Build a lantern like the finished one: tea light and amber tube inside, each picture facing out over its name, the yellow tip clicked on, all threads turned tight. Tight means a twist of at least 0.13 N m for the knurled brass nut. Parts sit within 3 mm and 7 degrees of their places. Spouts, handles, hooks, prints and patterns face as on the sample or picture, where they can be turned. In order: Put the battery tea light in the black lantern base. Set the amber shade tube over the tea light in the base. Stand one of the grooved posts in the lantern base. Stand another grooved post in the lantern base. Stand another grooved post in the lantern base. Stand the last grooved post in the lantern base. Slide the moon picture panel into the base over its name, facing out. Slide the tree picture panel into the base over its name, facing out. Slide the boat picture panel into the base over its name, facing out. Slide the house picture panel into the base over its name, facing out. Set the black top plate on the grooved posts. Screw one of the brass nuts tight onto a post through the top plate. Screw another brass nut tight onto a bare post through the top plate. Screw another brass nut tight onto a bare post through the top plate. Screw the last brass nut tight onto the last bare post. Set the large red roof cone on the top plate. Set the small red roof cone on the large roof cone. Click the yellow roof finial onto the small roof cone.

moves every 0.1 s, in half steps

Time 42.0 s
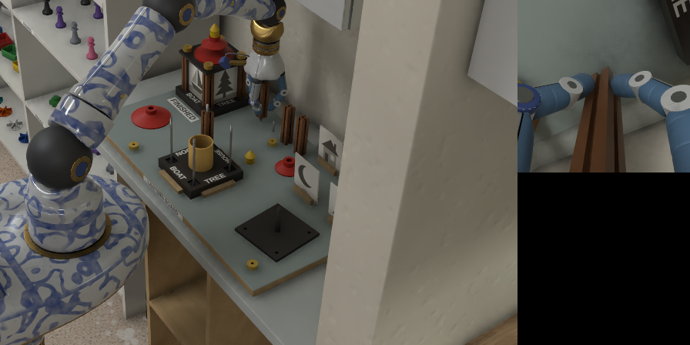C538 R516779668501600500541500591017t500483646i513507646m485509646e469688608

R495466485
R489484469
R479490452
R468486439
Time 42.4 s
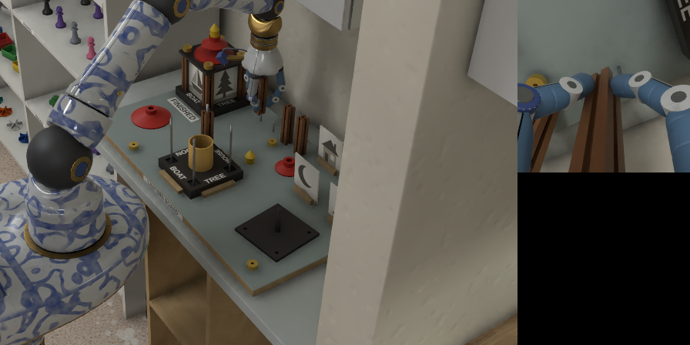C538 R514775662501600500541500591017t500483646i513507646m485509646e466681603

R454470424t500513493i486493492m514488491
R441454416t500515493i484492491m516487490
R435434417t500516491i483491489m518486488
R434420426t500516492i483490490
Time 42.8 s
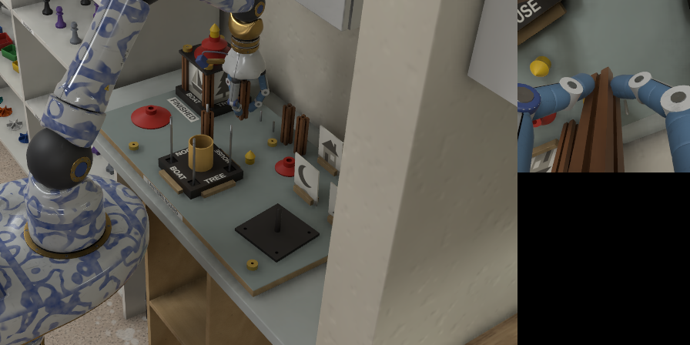C538 R503766645502600501541499591017t500483646i512507646m485509646e456665590

R441406437497500501500i484490490
R451398444
R467390448
R485390450
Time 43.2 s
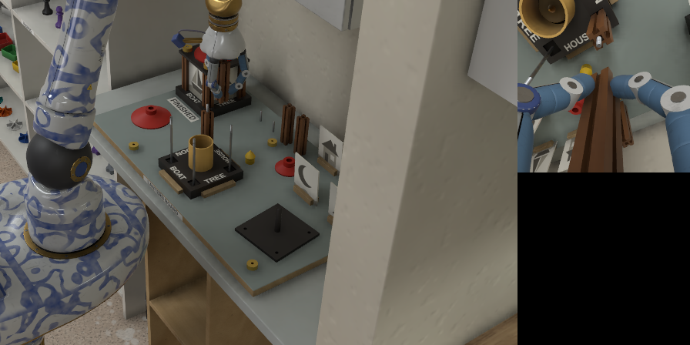C538 R493746633502600501542499591016t500483646i512507645m485509646e444654574

R510412449
R528442447
R536490445
R532528447
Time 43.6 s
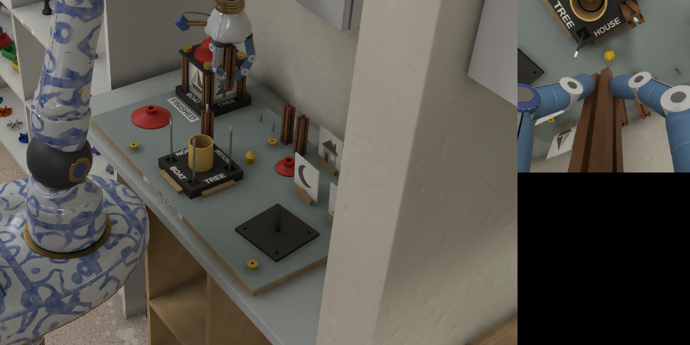C538 R497734622501600500542499591016t500483646i512507645m485509646e440651566

R520554455t500513493i487492493m515486490
R509558465t500515492i486491491m517485488
R500546478t500516492i485491491m518485488
R498530489
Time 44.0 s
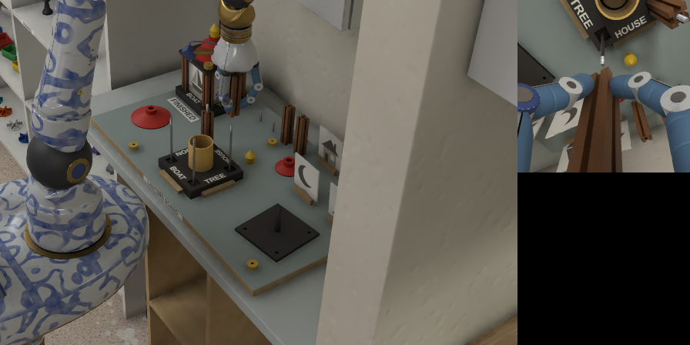C538 R500745614501600500542500591017t500483646i512507645m484508646e442651566

R498516496t500514493i488492493m515487490
Rt500512494i491494495m512488492
hold
hold
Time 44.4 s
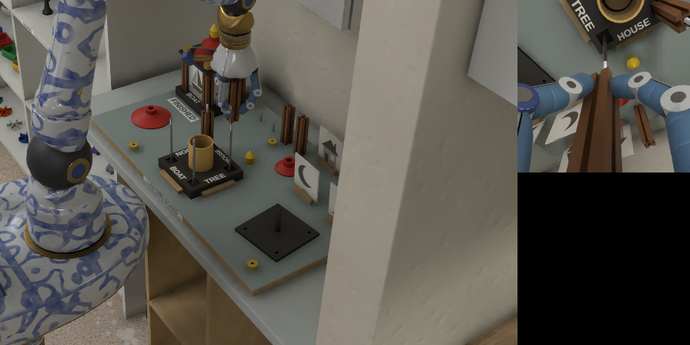C538 R500747614501600500542500591017t500482646i512507645m484508646e442652566

R499500502498500499500i492494496
R499504504495498497500
R498508506493498496500
R498510503495498497500
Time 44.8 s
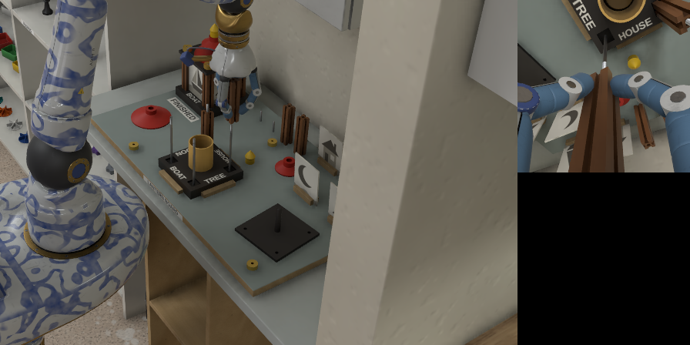C538 R499748614503600497541502591017t500482646i513507646m484508646e442652567

R497512501496498499500
R500512500
R502512501
R500510500
